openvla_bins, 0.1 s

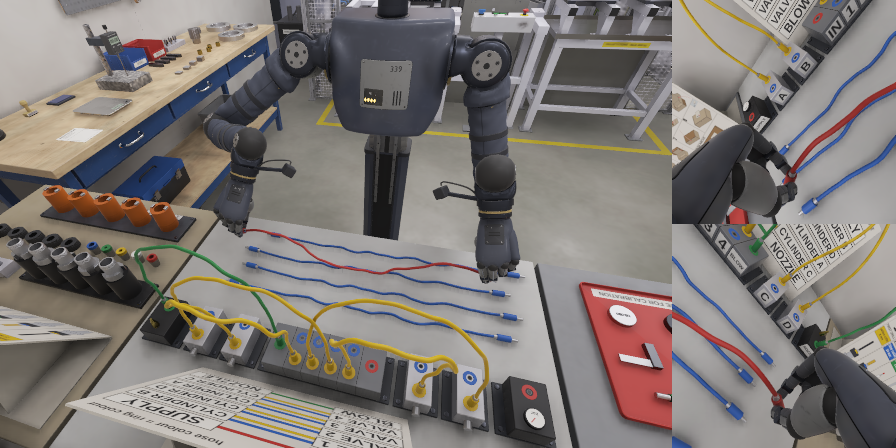R -240 15 818, -18 59 79, -24 75 -61, 1, tips 14 35 124, 16 57 126, 7 45 63, -10 43 56, -22 41 51. L 327 110 697, 31 67 68, 27 -75 61, 2, tips 14 -34 124, 17 -57 126, 7 -45 63, -10 -43 56, -22 -41 51. Base. Camera 674, -4 -72 -70

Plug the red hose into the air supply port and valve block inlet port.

130 134 121 128 139 119 0 128 127 128 127 130 128 128 128 128 128 128 128 128 128 128 128 134 121 135 118 135 0 128 128 128 128 128 128 128 128 128 128 128 128 128 128 128 128 128 128
